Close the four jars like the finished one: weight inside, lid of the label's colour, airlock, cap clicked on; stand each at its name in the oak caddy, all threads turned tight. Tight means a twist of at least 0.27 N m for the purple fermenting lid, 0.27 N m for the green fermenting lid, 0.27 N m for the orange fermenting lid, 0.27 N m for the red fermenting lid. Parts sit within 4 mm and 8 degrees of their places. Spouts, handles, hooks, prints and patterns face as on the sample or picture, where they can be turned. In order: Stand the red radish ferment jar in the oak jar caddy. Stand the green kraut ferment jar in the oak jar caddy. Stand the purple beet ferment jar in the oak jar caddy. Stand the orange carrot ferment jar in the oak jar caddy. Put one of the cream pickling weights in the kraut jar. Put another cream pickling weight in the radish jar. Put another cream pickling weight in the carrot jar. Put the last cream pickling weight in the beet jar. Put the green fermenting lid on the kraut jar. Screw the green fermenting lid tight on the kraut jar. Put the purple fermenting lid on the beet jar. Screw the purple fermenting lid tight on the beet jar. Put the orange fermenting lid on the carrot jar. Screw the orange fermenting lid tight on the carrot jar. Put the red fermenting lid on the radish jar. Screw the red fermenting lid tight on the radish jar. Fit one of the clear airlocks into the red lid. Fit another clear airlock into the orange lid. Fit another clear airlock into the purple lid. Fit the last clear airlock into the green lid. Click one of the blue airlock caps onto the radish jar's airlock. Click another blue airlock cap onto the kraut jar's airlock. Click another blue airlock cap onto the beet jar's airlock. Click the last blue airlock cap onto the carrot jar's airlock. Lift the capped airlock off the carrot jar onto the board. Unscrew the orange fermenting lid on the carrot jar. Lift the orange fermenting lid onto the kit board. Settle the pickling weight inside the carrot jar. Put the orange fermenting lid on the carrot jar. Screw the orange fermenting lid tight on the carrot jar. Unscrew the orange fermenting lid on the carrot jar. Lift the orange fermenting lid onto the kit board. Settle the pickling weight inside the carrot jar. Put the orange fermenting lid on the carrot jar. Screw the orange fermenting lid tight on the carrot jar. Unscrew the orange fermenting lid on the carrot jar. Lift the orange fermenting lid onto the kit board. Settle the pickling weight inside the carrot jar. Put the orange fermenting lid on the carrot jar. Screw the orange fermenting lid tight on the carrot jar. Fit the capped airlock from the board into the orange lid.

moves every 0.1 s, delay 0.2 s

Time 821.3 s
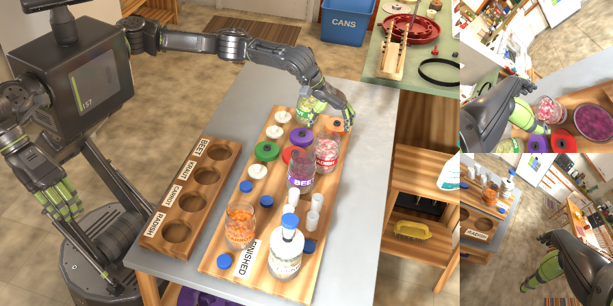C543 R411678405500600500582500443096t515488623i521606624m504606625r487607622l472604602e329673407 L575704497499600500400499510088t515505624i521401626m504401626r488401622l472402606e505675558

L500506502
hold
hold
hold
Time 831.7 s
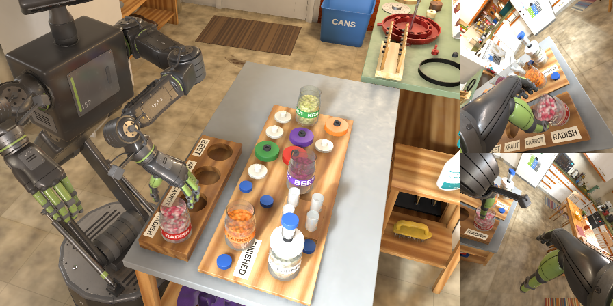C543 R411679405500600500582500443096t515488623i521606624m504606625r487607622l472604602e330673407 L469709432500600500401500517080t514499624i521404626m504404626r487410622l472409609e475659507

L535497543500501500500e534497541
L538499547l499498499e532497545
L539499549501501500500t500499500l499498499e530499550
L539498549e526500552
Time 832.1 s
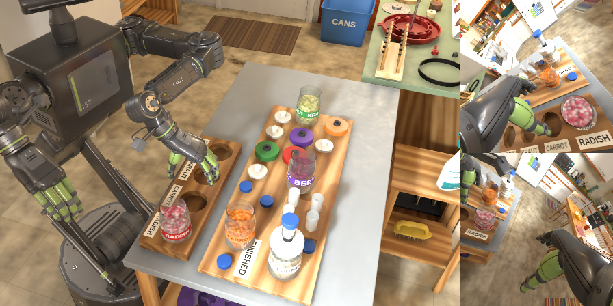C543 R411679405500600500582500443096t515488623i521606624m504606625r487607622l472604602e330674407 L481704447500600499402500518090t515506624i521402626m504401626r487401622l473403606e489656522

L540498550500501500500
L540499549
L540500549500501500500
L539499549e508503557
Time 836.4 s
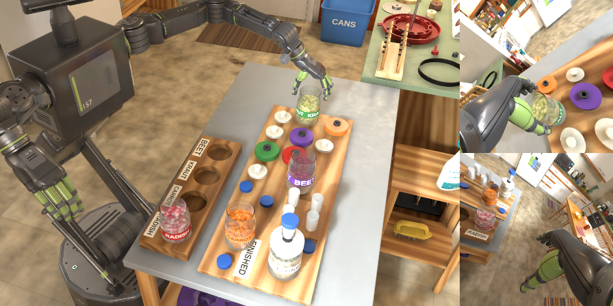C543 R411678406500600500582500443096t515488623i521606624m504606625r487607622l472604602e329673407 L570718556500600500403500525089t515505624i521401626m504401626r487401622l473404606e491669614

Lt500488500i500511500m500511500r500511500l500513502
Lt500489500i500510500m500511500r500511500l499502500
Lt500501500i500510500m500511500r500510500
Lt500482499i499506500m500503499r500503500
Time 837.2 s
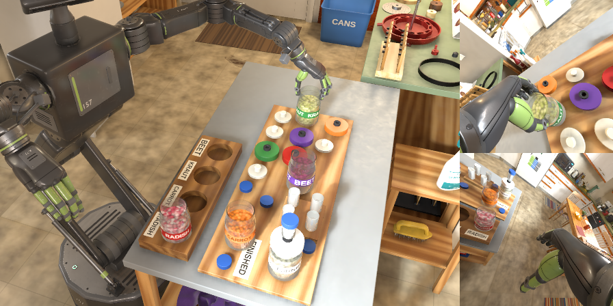C543 R411678406500600500582500443096t515488623i521606624m504606625r487607622l472604602e329673407 L570718556500600500403500525062t516490625i521414626m503412625r487416622l472415610e491669614

L497474498500501500500t502452485i499529495
L489467491500502499500r501508499
L479468484500503499500
L471477477500504499500
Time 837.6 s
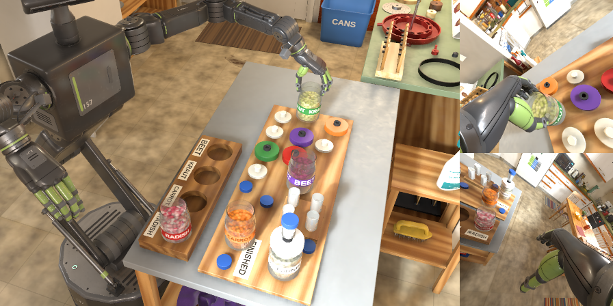C543 R412678406500600500582500443096t515488623i521606624m504606625r487607622l472604602e329673407 L569712555499600500403499526062t516490625i521414626m503412625r487417622l472417610e491668614

L465488472500505500500t501455487i499526496m501518497
L460495467500506500500t501457488i499524496m501517497
L457497464500507500500t500459489m501516497e503495495
L455497463500507500500t500460490i499522497r500506500
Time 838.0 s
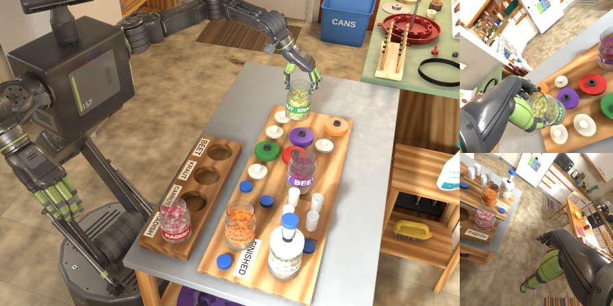C543 R411678406500600500582500443096t515488623i521606624m504606625r487607622l472604602e329673407 L557705544500600500405500532062t516490625i521415626m503412626r487417621l472418610e490667615

L455496463500507500500t500460491m501515498
L455497463500507501500t500461491i500520498m501514498
L454497463500507501500t500462491
L454497463500507500500e512494478
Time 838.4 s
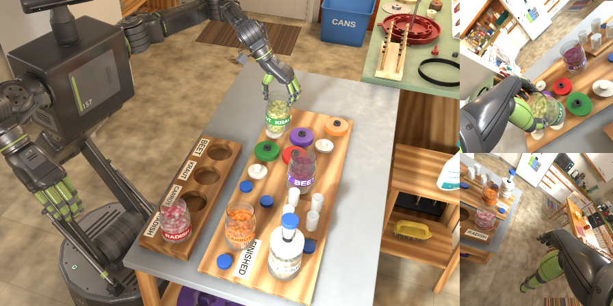C543 R411678406500600500582500443096t515488623i521606624m504606625r487607622l472604602e329673407 L538705528501600500409501541062t516491625i521415625m504413625r487417622l472418610e492665612

L455497463500507500500t501458489i499522497m501516497r501507499e513492473
L455496464500507500500t501455487i499524496m501517497e513490469
L455496464500507500500t501454487i499525496e513491465
L455497464500507500500e513493461
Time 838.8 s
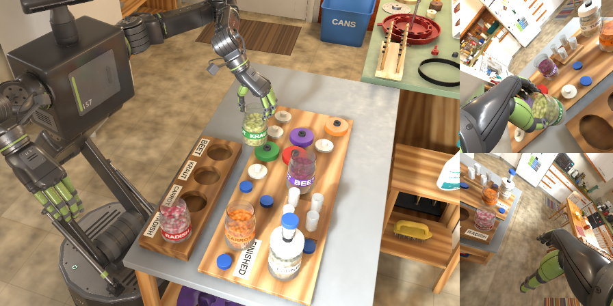C543 R411678405500600500582500443096t515488623i521606624m504606625r487607622l472604602e329673407 L519705512500600500414500551062t516491625i522415626m504412625r487417622l472418610e497663603

Re501501500 L455497463500506500500i499524496e512493456
L456497464500506501500t502455487e509491454
L458497466500507501500t502456488m500516497e505491454
L464498472500506500500i498523497e503494460
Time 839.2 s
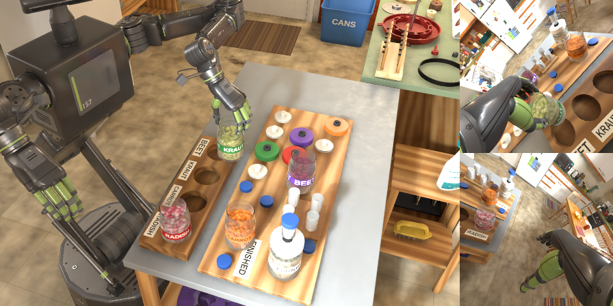C543 R411678405500600500582500443096t515488623i521606624m504606625r487607622l472604602e329673407 L500705495500600500419500559062t515491625i522415625m504412625r487417622l472418610e503660586

L472500479500504500500t501457489e501496468
L483504487499502500500e500500479
L491508494499502500500e500504489
L496507499e500503495
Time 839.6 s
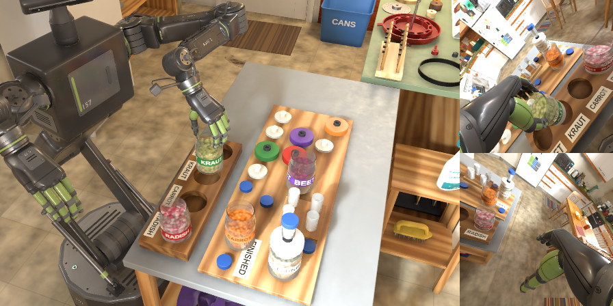C543 R411679405500600500582500443096t515488623i521606624m504606625r487607622l472604602e329673407 L486705483500600500424500565062t515491625i521415625m503413625r487417622l472418610e504657568

L499504501
hold
hold
hold
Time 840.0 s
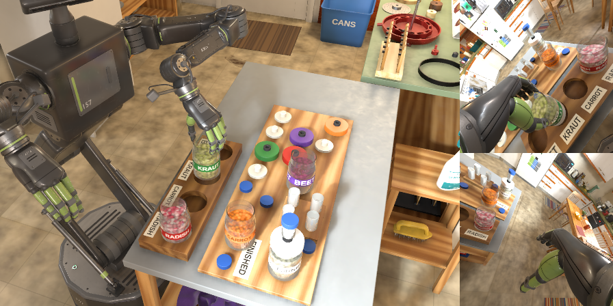C543 R411678405500600500582500443096t515488623i521606624m504606625r487607622l472604602e329673407 L484709482500600500425500566062t515491625i521415625m503413625r487417622l472418610e505659565

hold
hold
L501497503
hold
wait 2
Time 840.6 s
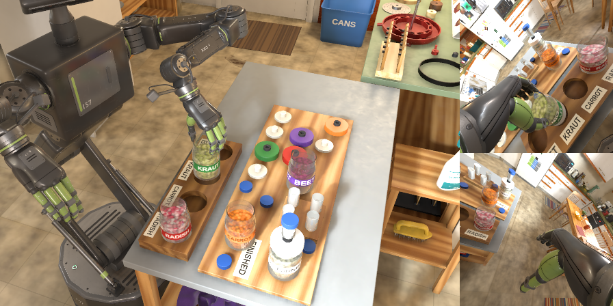C543 R411679405500600500582500443096t515488623i521606624m504606625r487607622l472604602e329673407 L485709483500600500424500566062t515491625i521415625m503413625r487417622l472418610e505659566

L499507501
L500515500
L500516501
L500511501
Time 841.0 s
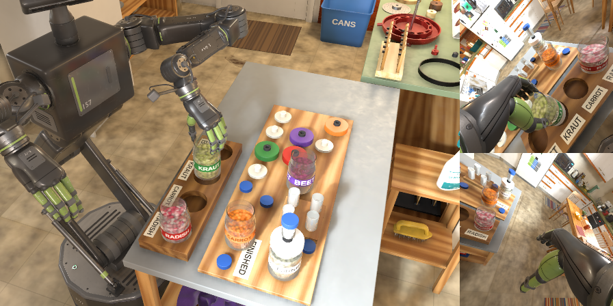C543 R411678405500600500582500443096t515488623i521606624m504606625r487607622l472604602e329673407 L485710483500600499425500566062t515491625i521415625m503413625r487417622l472418610e505660566

L499509502
L499507502
L500503501
hold
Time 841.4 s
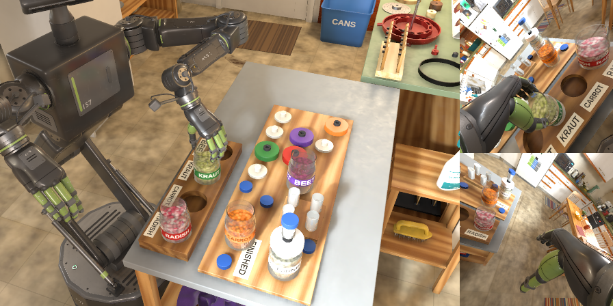C543 R411679405500600500582500443096t515488623i521606624m504606625r487607622l472604602e329673407 L485717482500600500425500566062t515491625i521415625m503413625r487417622l472418610e505664565

L500500502
hold
L500501502t500467493i500517498m501512498r501505499
Lt500488499i500506500m500504500r500502500
L500498502t500501500i500499500m500499500r500499500l500499500
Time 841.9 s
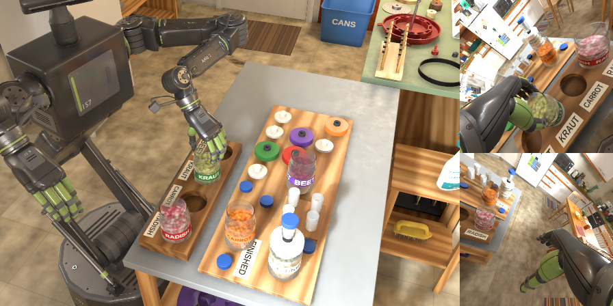C543 R411679405500600500582500443096t515488623i521606624m504606625r487607622l472604602e329673407 L485718482500600500425500566062t516491625i521415625m504413625r487417622l472418610e505664565

L500488503t500503500i499497500m500497500r500497500l500496500
L502478502t500504500i499495500m500495500r500495500l500497500
L509476501500501500500t499517499i500484500m500483500r500485500l500486496
L518480500500503500500t499513500i500487500m500487500e499489512
L529488499500505500500t500506499i500496499m500496499
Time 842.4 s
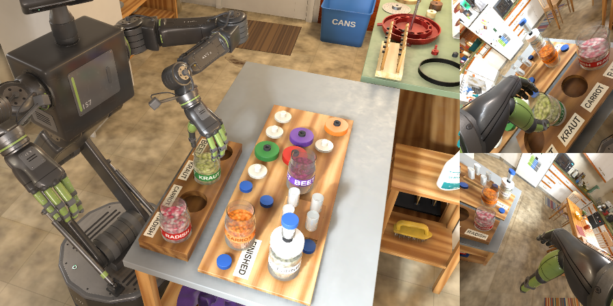C543 R411679405500600500582500443096t515488623i521606624m504606625r487607622l472604602e329673407 L485714482500600500425500566070t516495624i521411625m504409625r487414622l472414610e505662566

L538493498500507500500t500498500i500503500m500504500l500497499
L547496498500508500500i500502499
L553495498500509500500i500498498
L554494498499510500500i500496498r501500500
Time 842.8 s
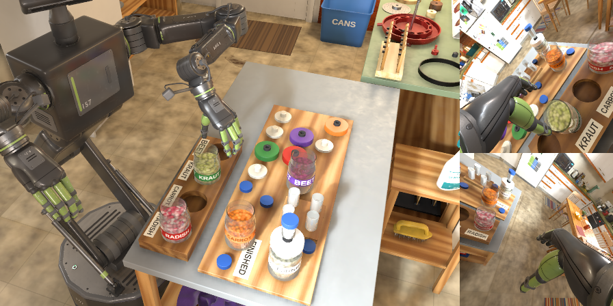C543 R411678405500600500582500443096t515488623i521606624m504606625r487607622l472604602e329673407 L497708482500600500429500571089t515506624i521404627m504399625r487401622l472402606e505660572

L554494498499510499500t500499500i500496498e500503504
L555495498500509499500i500496498e500501499
L554494497500509499500i500496498e501502490
L554494497499510499500i501496498e502505484
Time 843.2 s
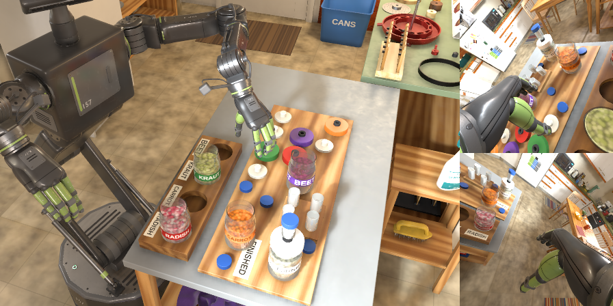C543 R411678405500600500582500443096t515488623i521606624m504606625r487607622l472604602e329673407 L520706480499600500440499580087t515505624i521406627m503401626r488401622l472403606e505663576

L551495497499509499500i501496498e501506482
L543497499500507499500i500496498e501504478
L533499500500506500500i500496498e500502479
L521504500500504499500i500496498e500505485
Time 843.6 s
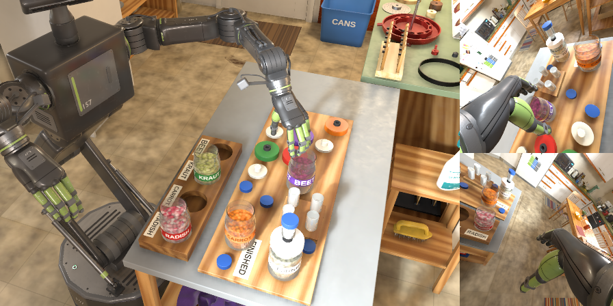C543 R411678405500600500582500443096t515488623i521606624m504606625r487607622l472604602e329673407 L543704479500600500451500587086t515504624i521406628m503401626r488401622l472403606e505664570

L512508500500502499500i500496498e499507493
L505508501i500495498
L501505501i500495498
Li501495498
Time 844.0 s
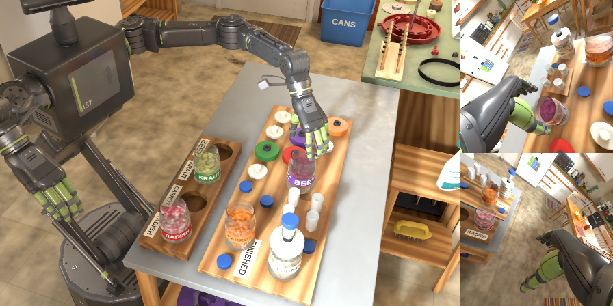C543 R411678405500600500582500443096t515488623i521606624m504606625r487607622l472604602e329673407 L554706478500600500457500590086t515504624i521406628m503401626r488401622l472403606e505666564

L499500501i501496498
Li500496498
Li500496498
L500501502i500496498
L499507501i500496498
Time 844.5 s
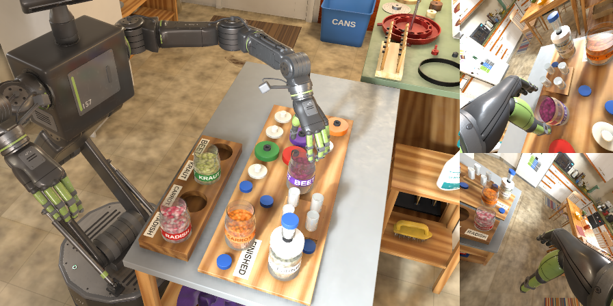C543 R411678405500600500582500443096t515488623i521606624m504606625r487607622l472604602e328672407 L554708478500600500457500590086t515504624i521406627m503401626r488401622l472403606e505667564

L499513500i500496498
L500516500i500496498
L500515500i501495498
L499514501i501495498
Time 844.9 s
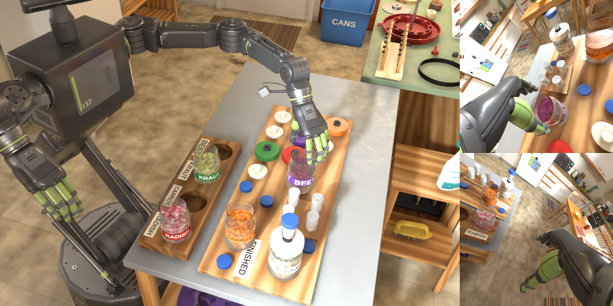C543 R411678405500600500582500443096t515488623i521606624m504606625r487607622l472604602e328672407 L554712478500600500457500590086t515504624i520406628m503401626r488401622l472403606e505669564

L499511501i500495498
L500506502i500496498
Li500496498
Li500496498
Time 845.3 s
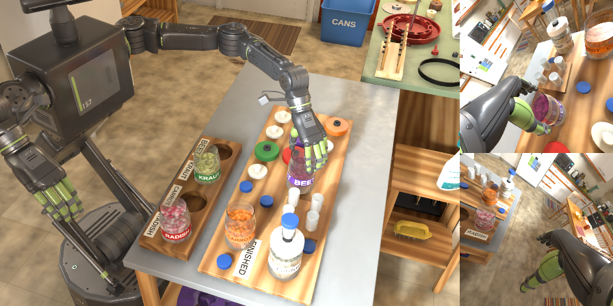C543 R411678405500600500582500443096t515488623i521606624m504606625r487607622l472604602e328672407 L554718478500600500457499590086t515504624i521406627m503401626r488401622l472403606e505672564

L499499501i500496498
Lt500494500i500496498m501505500r500506500l500505502
Lt500488500i500502498m501511500r500512500l500511503
Lt500488500m500511500r500512500l500512503
Lt500489500i501503498m500511500r500512500l500508501
Lt500499500i501506499m500511500r500505500l500504500
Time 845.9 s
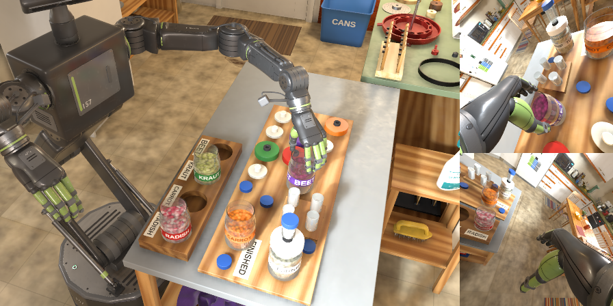C543 R411678405500600500582500443096t515488623i521606624m504606625r487607622l472604602e328672407 L554718478500600500457500590077t515498625i520406628m504406626r488407622l472409608e505672564

Lt500501500i500510500m500499500r500505500l500503500
Li500511500m500498499r499500500
Lt500489500i500501500m500503499r500501500l500498500
Lt501469496i499509499m500510498r500502500
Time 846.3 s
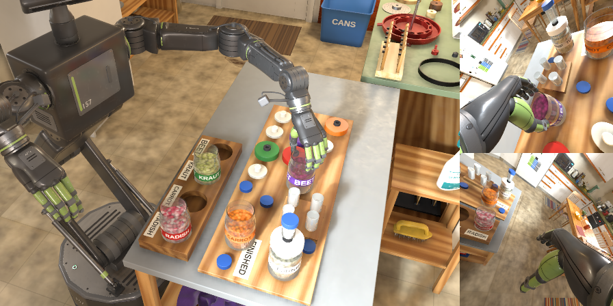C543 R411678405500600500582500443096t515488623i521606624m504606625r487607622l472604602e328672407 L554718478500600500457500590067t516495624i521414626m504413626r488417622l472418609e505672564

Lt503452489i499520498m500514498r500505499
L500497502t503450486i499525497m500516497r500506499
L499485502t503450485i499528496m501519497r501508499l500502500
L496473503
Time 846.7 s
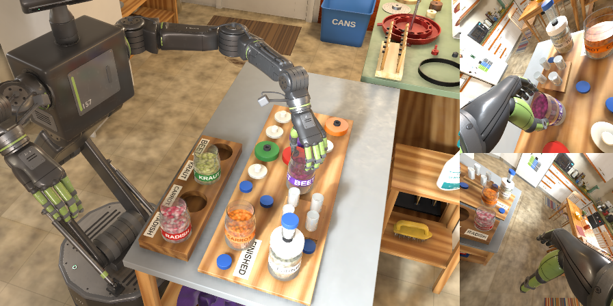C543 R411678405500600500582500443096t515488623i521606624m504606625r487607622l472604602e328672407 L554718478500600500457499590063t516491624i521414625m504412625r487418622l472416609e505672564

L486466508e500483514
L474467514t502450484e499482525
Re502503499 L464478520
L457489524t501453486i499526496
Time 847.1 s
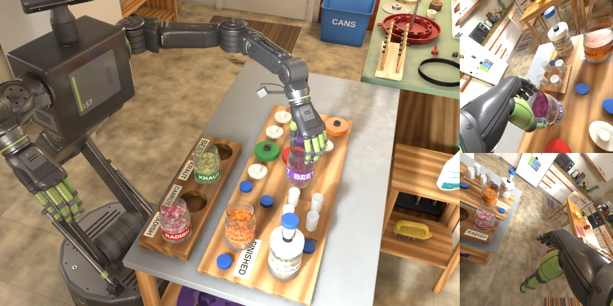C543 R411679405500600500582500443096t515488623i521606624m504606625r487607622l472604602e328672407 L552710479500600500457500590062t517491625i521414626m504412625r487418622l472418609e506668567

L451495528t501455487i499525496m501518497r501507499
L448497529500499500500t500457488i499524497m501517497
L445497529t500458489i500523497r501506499
R499499501 L444496529t500460490i500522498m501516498
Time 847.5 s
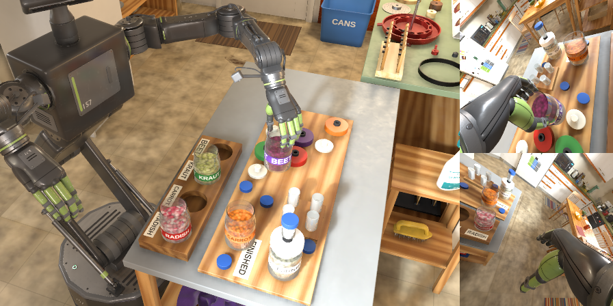C543 R411678405500600500582500443096t515488623i521606624m504606625r487607622l472604602e329673407 L534705488500600500457500590062t517491625i521414625m504412625r487418622l472418609e504665583

L445495529e489498531
L448496528t499461491i499521498e489497528
Re501501500 L456498524t499460490e490498522
L465500519e492498517
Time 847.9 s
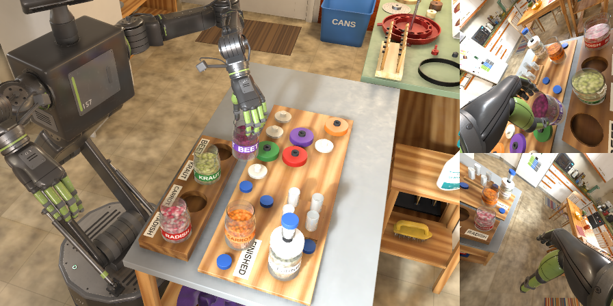C543 R411678406500600500582500443096t515488623i521606624m504606625r487607622l472604602e329673407 L510705500500600500456500590063t517491625i522414626m504412626r487418621l472418609e499665598

L477505512t500459490i499522497
L487508506t501457489i499523497m500517497
L495508503t501455487i499524496
L499504502
